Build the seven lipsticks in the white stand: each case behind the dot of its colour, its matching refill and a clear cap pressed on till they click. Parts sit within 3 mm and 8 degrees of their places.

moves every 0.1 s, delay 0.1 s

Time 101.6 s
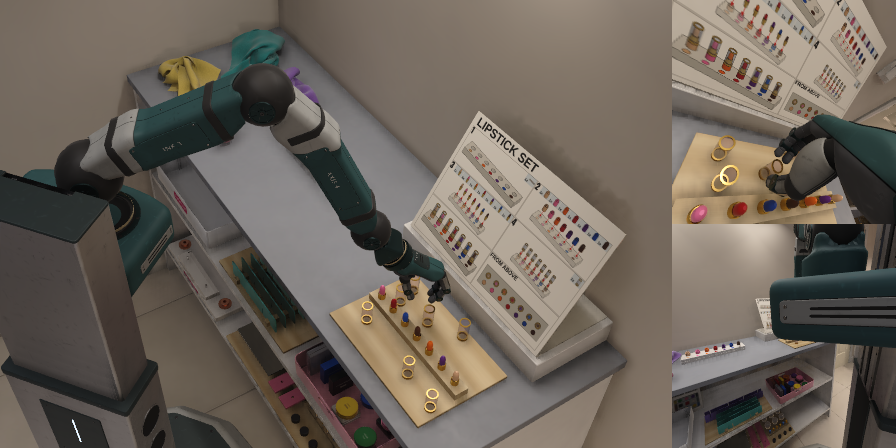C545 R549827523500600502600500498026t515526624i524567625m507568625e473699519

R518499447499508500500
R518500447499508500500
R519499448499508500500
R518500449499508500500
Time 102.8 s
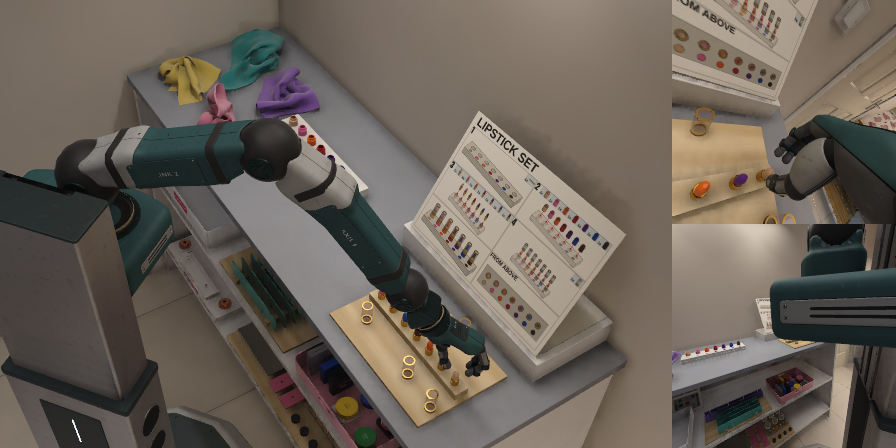C545 R562828483500600500597500477026t515526624i524567625m507568625e476710499

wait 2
R499509500
R499518500
R499522500
R500519500
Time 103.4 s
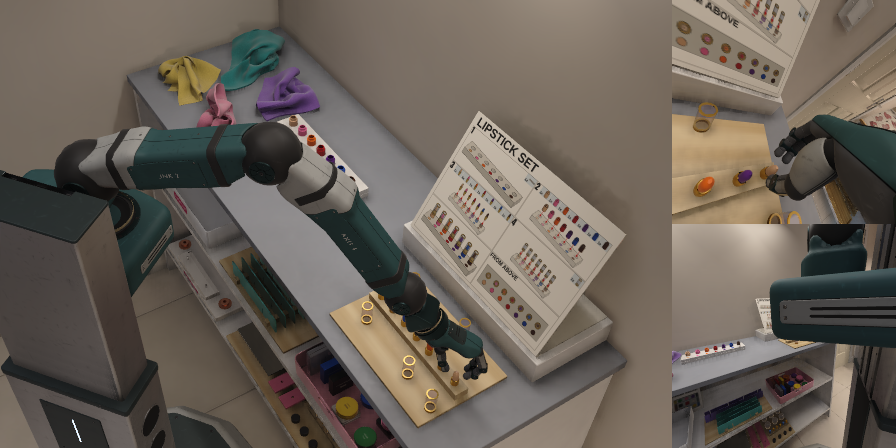C545 R562832483500600500597500478026t515526624i524567625m507568625e477712499

R500514500
R500509500
hold
hold
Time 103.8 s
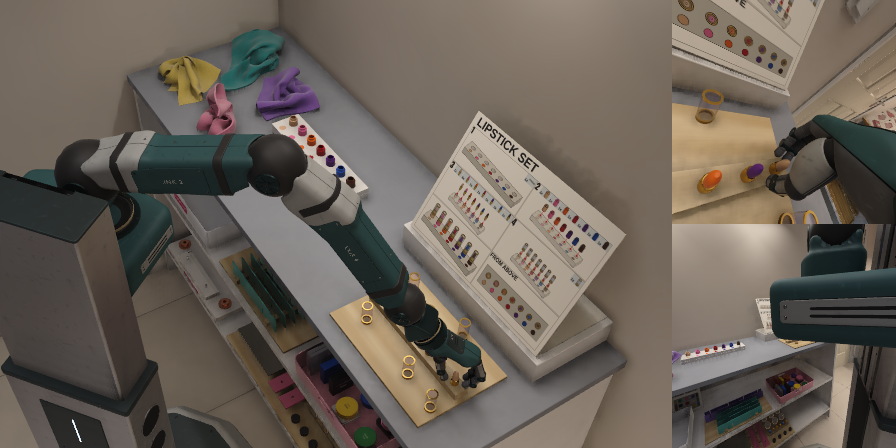C545 R562838483500600500597500478026t515526624i524567625m507568625e479717499

hold
Rt501505500i500496500m500495500
hold
Ri500496500m500495500
Rt500504500i500496500m500495500
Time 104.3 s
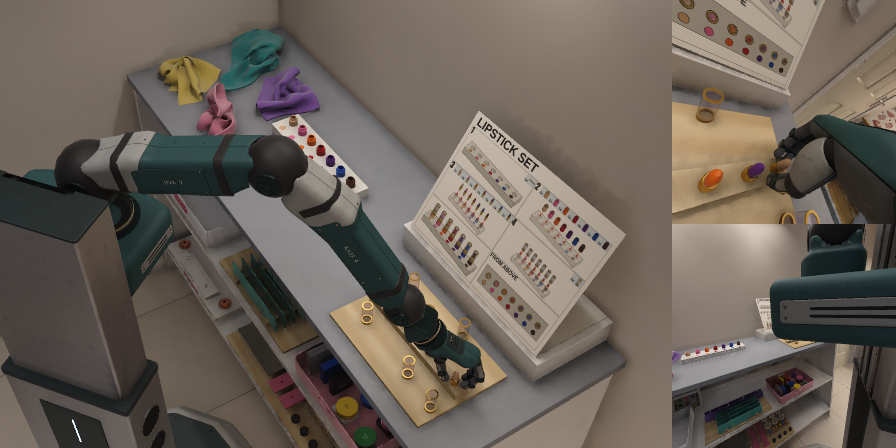C545 R562838483500600500597500478019t515530624i524564625m507564625e479718499

Ri500496500m500495500
Rt500504500i500495500m500495500
Rt500499500i500495500m499500500
Ri500495500m500501500
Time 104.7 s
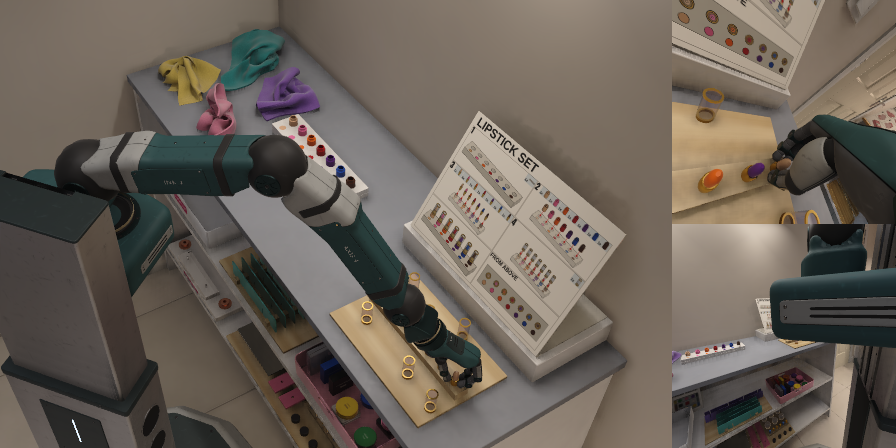C545 R562838483500600500597500477012t515533624i524560625m507559626e479718499

Rt500502500i500499500m500498500
Rt501509498i499499499m500495499
Rt501512497i499498499m500494498
Ri499496498
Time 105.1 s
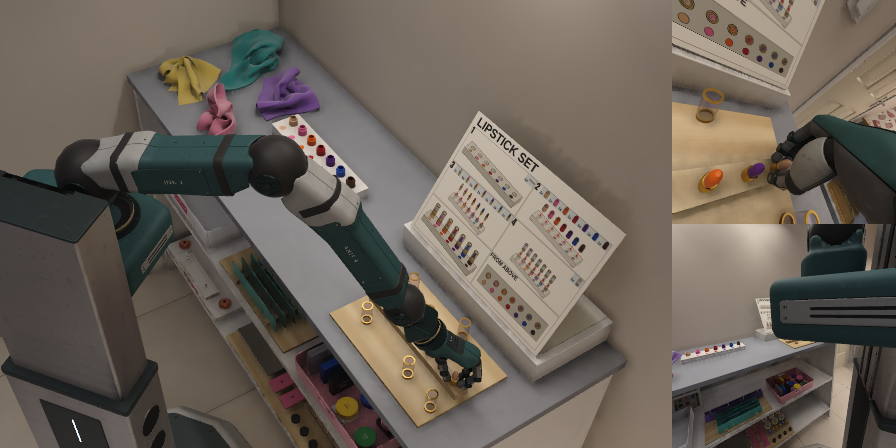C545 R562838483500600500597500478010t515533625i524557625m506559626e479718499

Rt501511496i499495498m499494497
hold
hold
Rm500494497
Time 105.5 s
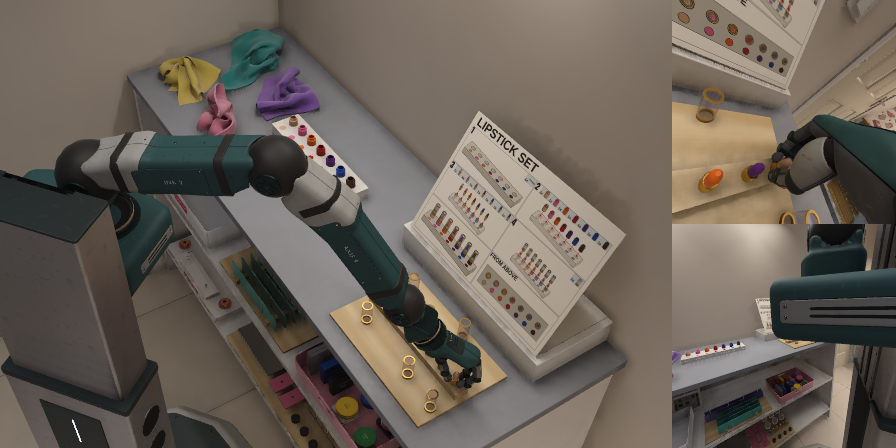C545 R562838483500600500597500478008t516534624i524557625m506558625e479718499

hold
R500497500
R500491500
R500483500
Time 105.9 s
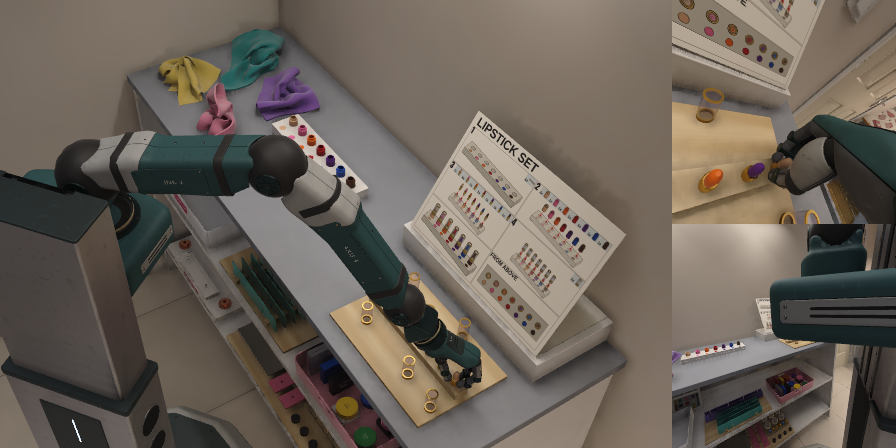C545 R562838483500600500597500478008t516535624i524557625m506558625e479717499

R500474500
R497468506500499500500
R492466517500497500500
R486473531500495500500t499511497
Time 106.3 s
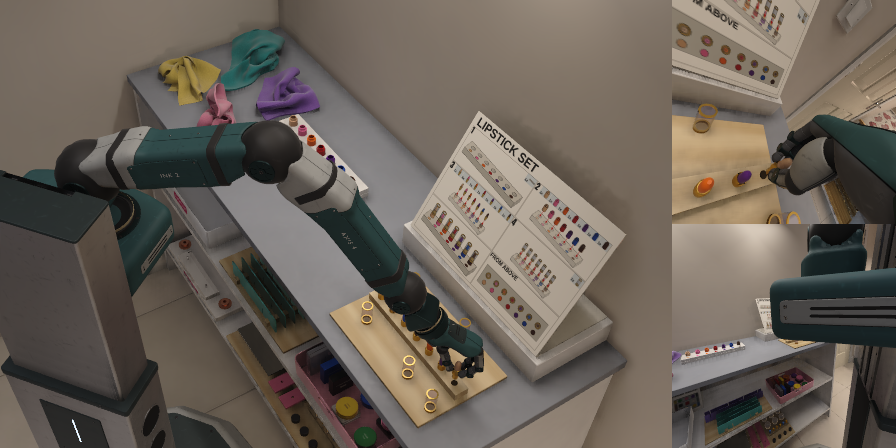C545 R562828484500600500598500478008t516535624i524557625m506558625e476709500

R481483543500493500500t500512496i499495498m500493497
R478492550500492500500t500514496i499494498
R477497553500491500500m500492496
R477499554500491501500
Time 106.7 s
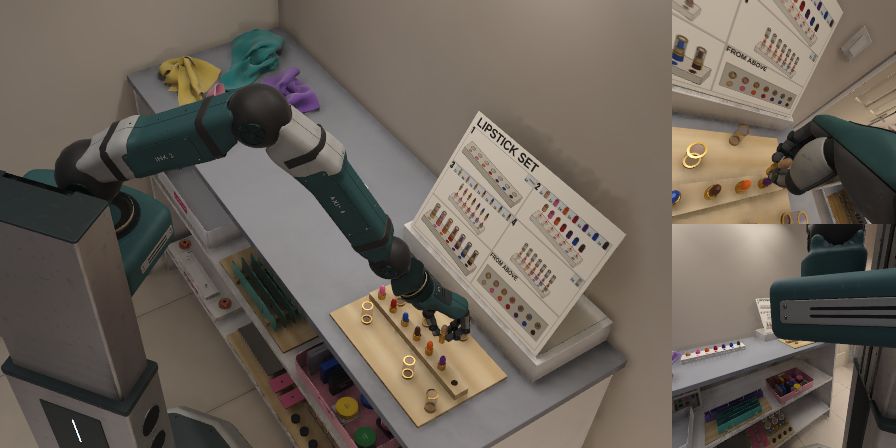C545 R554820500501600500599499487008t515535624i524557625m506558625e472698507

R477500554500490501500
R477502554500490500500
R477502555501490500500
R477502555501490500500
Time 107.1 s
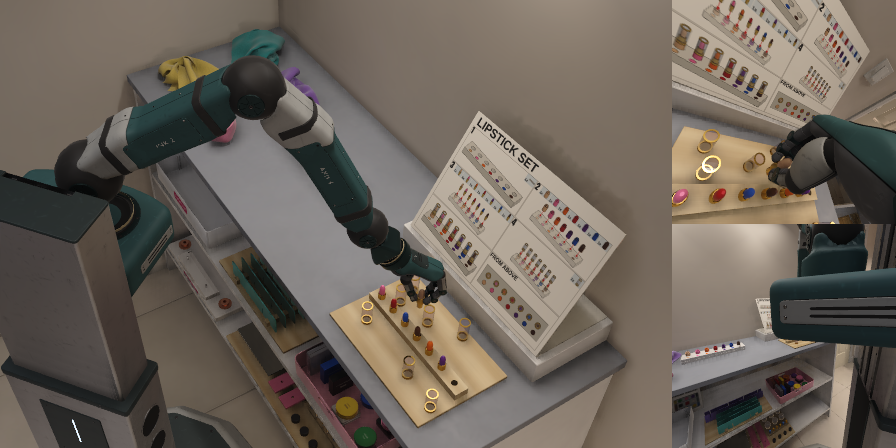C545 R545820522501600499600499501008t515535624i524557625m507558625e470693518

R477501555500489500500
R476501554500489500500
R476501554500489500500
R476501554500489500500
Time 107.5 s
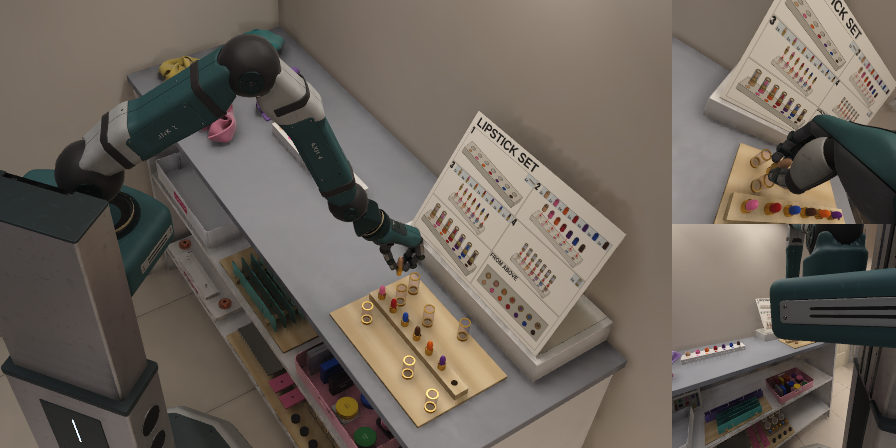C545 R536821544501600500599499517008t515535624i524557625m507558625e467690529

R476501555500488500500
R476501555500488500500
R476501554501488500500
R476501555501488500500
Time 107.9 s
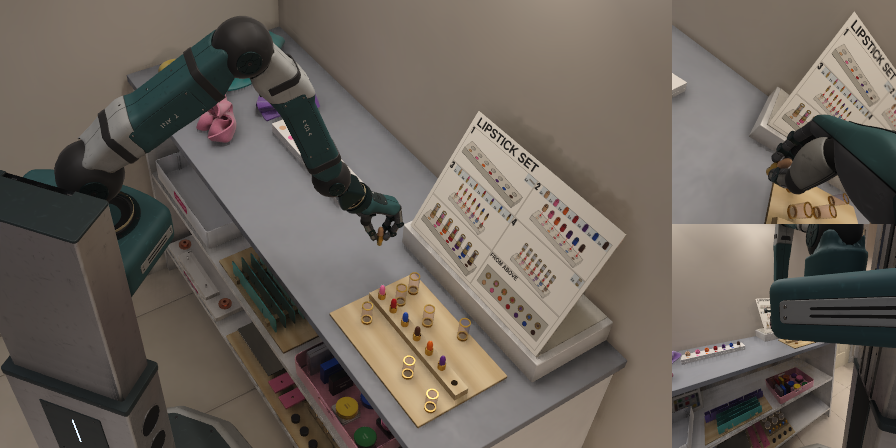C545 R526821566502600500594499534008t515535624i524557625m507558625e464690540

R476501555501488500500
R476501554501488500500
R475502554501489500500
R475502554501489500500
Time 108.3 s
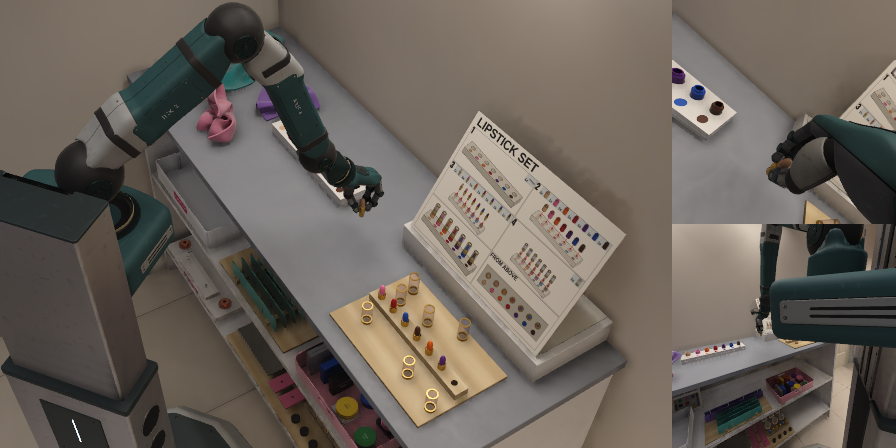C545 R517822588502600501587498549008t515535624i524557625m507558625e459690552

R475501554500488500500
R475501554500488500500
R476501554501489500500
R475501554501490500500
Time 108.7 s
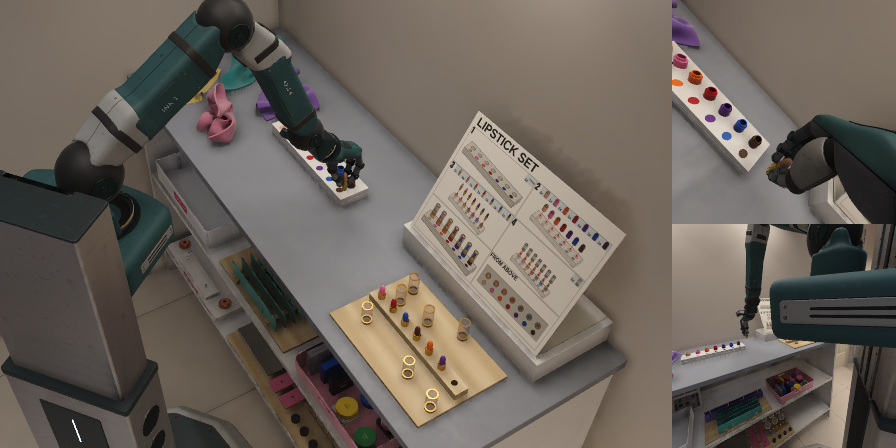C545 R509822607502600501579498562008t515535624i524557625m507558625e454693562

R475501554501490500500
R475501553501490500500
R475501553500490500500
R476500553501491500500
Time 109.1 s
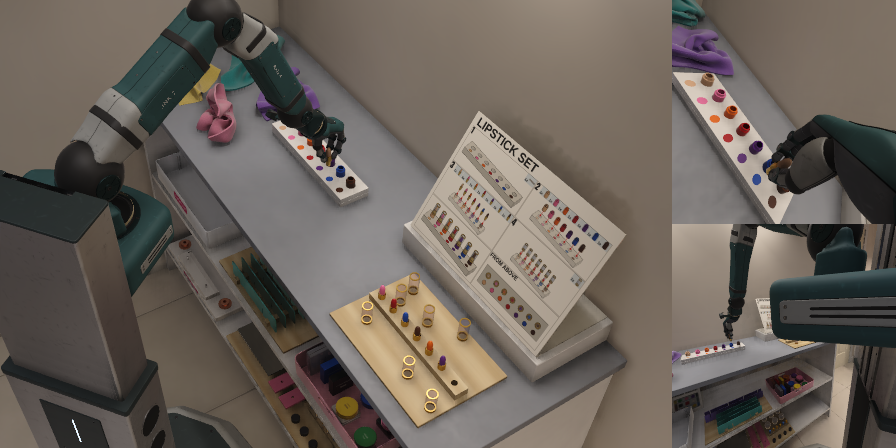C545 R498823632502600502567498574008t515535624i524557625m507558625e448697572

R475501553501491500500
R475501553501491500500
R475501553501491500500
R476501553501492500500
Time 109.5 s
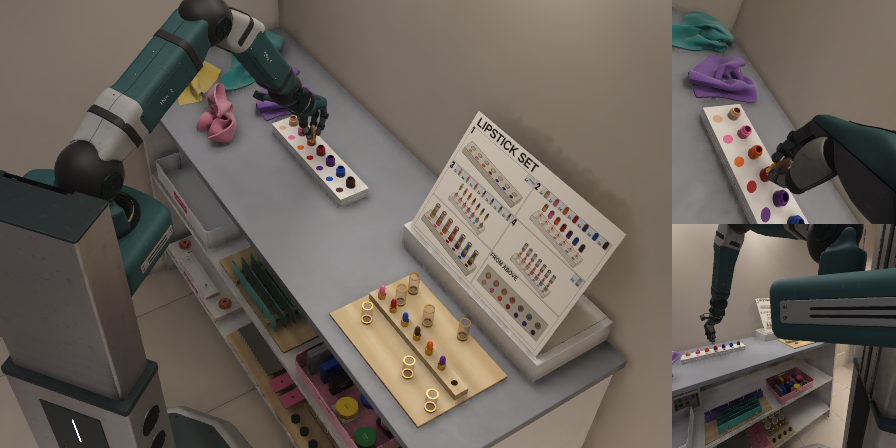C545 R489824654502600502557498582008t515535624i524557625m507558625e443704581

R475501553501492500500
R478502547501493500500
R482503537501495500500
R489505524501497500500
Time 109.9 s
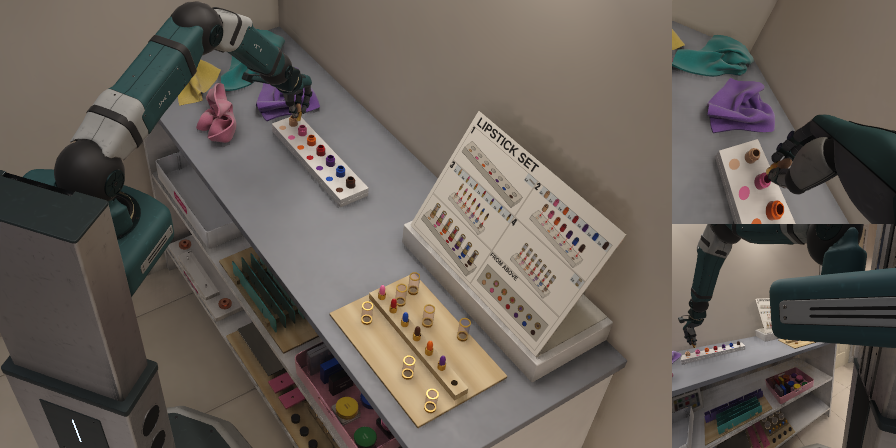C545 R479824676501600502547497588008t515535624i524557625m507558625e437714589

R494506511
R498506502
R500503500
R500502500
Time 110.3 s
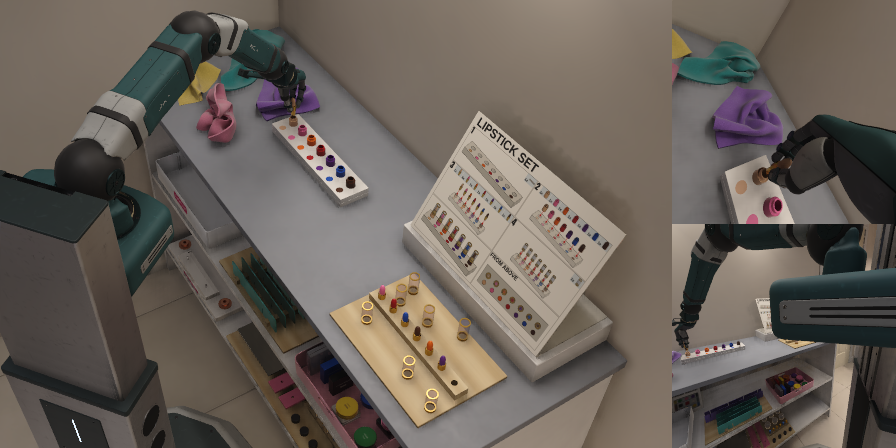C545 R476826682501600503545497589008t515535624i524557625m507558625e435719592

hold
hold
hold
R500501499
R500503499
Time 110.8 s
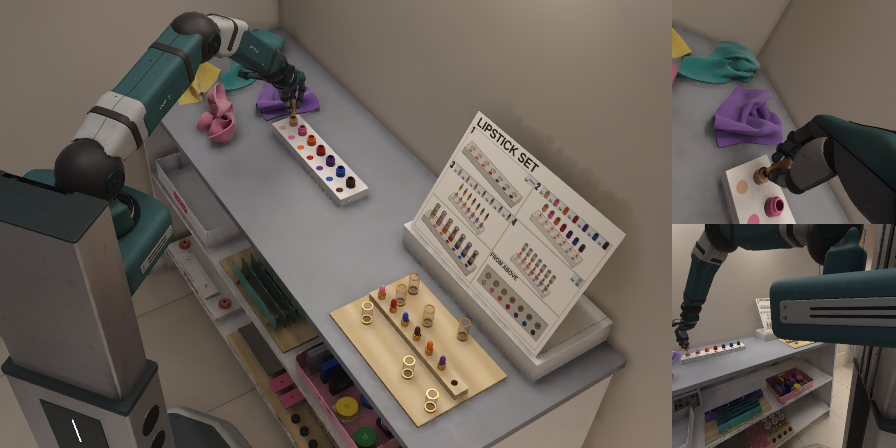C545 R476827682501600503545496589008t515535624i524557625m507558625e435720592

R500506500
R500507500
R500505500
hold
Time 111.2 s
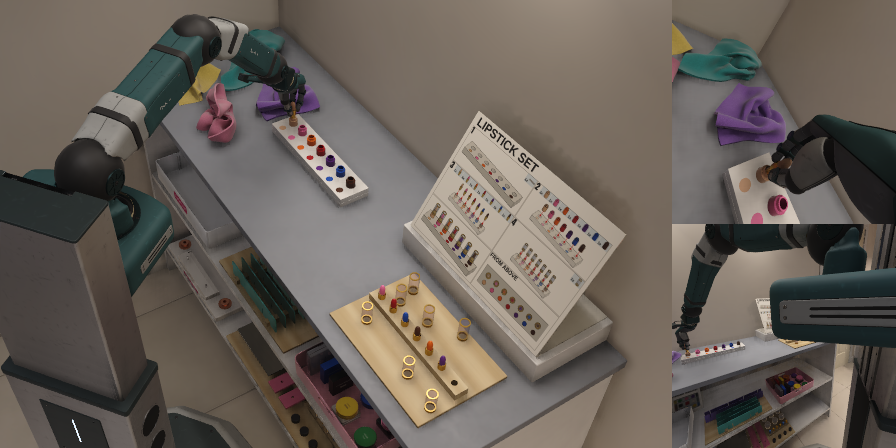C545 R476829682501600503545497589008t515535624i524557625m507558625e436721592

R500500500
hold
Rt500517494i499493498m499490496
R500504500t501523491i498491497m499487494
R500507500t502524490i498490496
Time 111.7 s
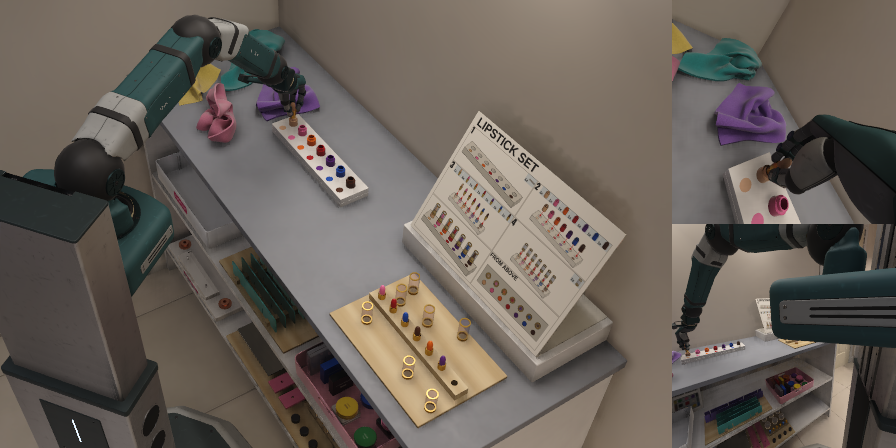C545 R476830682501600503545496589007t515535624i524556625m507558625e436722592

R500510500t502524490i498490496m499486493
R500511500m498485493
R500511500i497490496
R499513499
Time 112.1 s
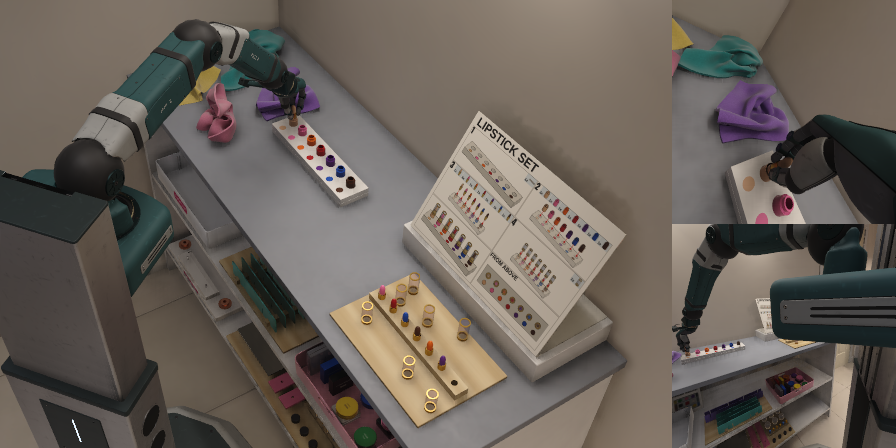C545 R476833682502600504545496589006t516536624i525555625m506558625e436725593

R500513499
Rt503524490i498489496m501487494
hold
hold
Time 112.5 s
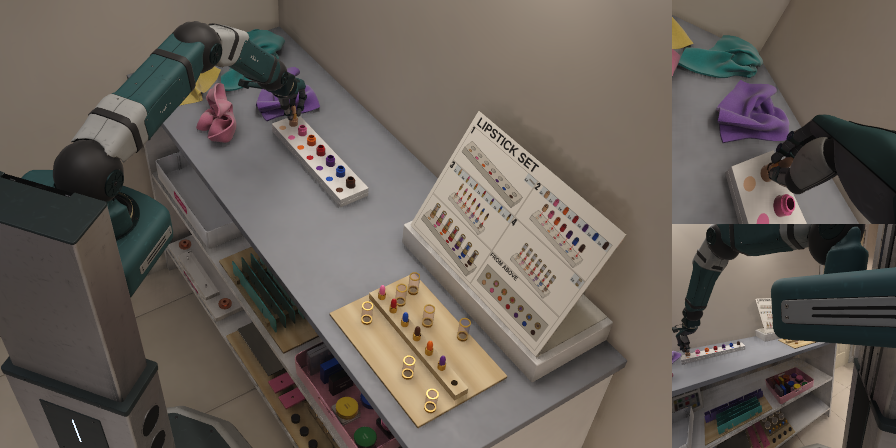C545 R477833682502600504545495589005t516536624i524555625m506558625e436726593

R499510499t501523491i497490496
R499506499t500511496i498495498m499494497
R499501499t499500500i500501500m499500500
R499499499t500498500i500502500m500502500
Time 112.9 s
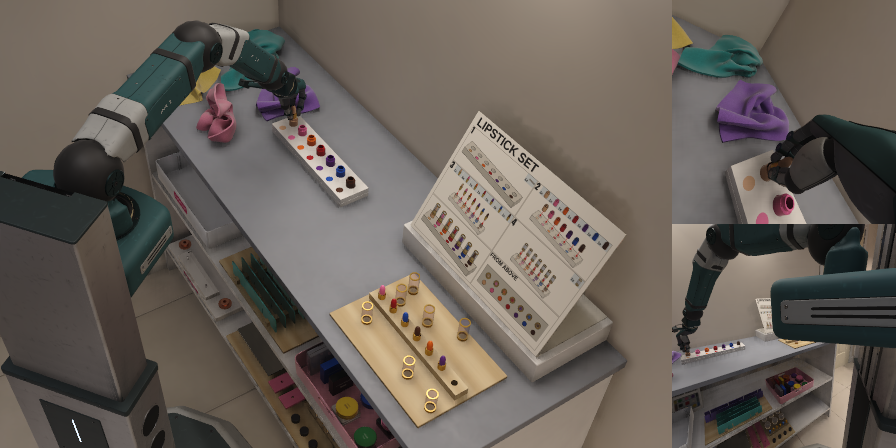C545 R477833682502600504545496589006t517536624i525556625m506558625e436725593

R499497500t500496500i500504500m500504500
R500492500t500491500i500510500m500508500
R500485500t499491500i500511500m500509500
R500476499t499495500i499507500m500505500
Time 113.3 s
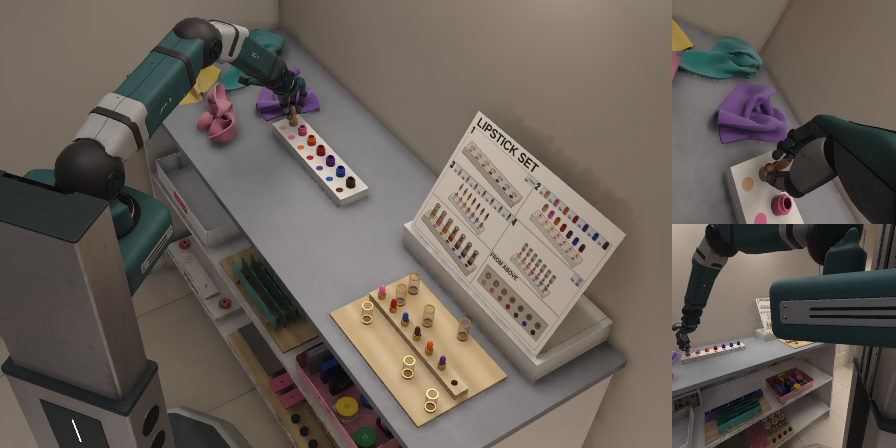C545 R476831682502600503545496589020t516529624i525563625m506565625e436723592

R502469496t499499500i499502500m500501500
R509473480500502500500
R516481463499505500500m500499500
R521491453499507501500
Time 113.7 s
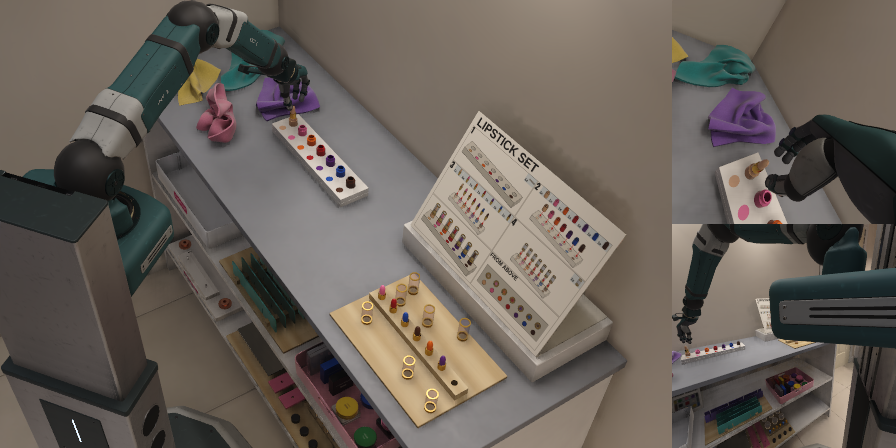C545 R479820676502600503547496588027t515526624i524568625m506568625e436713589

R523498450499508501500
R523503449499508500500
R523504449499508500500
R523504449499508500500
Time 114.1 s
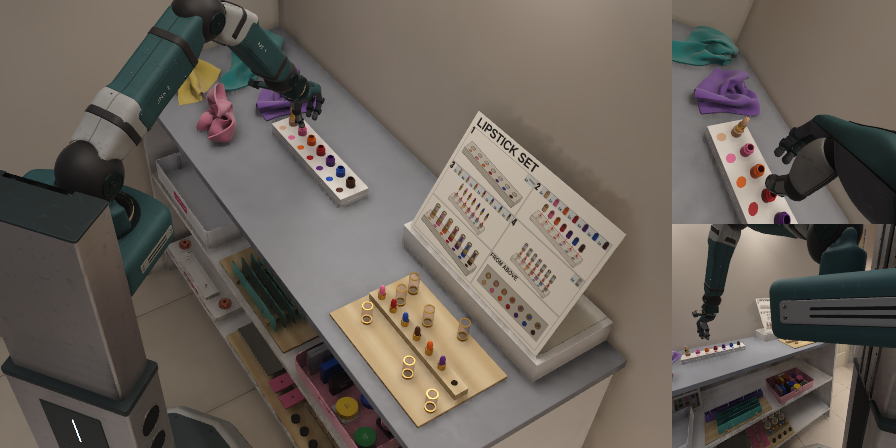C545 R487819656502600503556497583026t515526624i524567625m506567625e440702582

R524503449499509500500
R524503449499509500500
R524503448499509500500
R524503448499510500500
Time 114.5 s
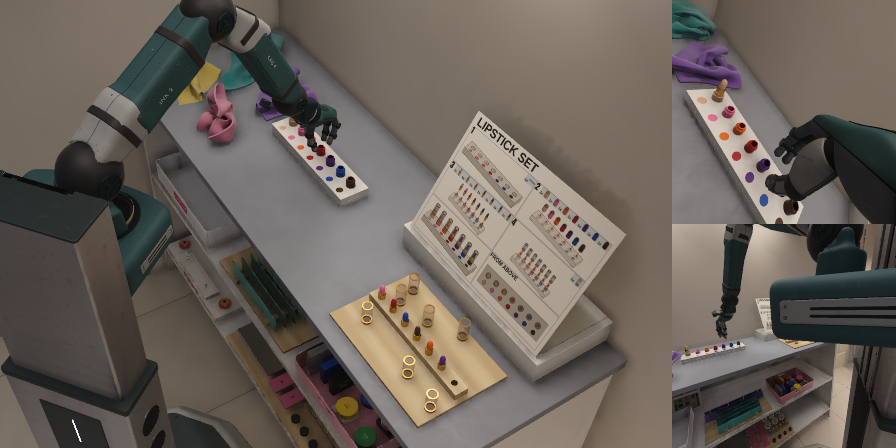C545 R496820635502600502566497575026t515526624i524567625m506567625e446696574

R524504449499510501500
R524504449499510500500
R524503448499510500500
R524503447499511500500
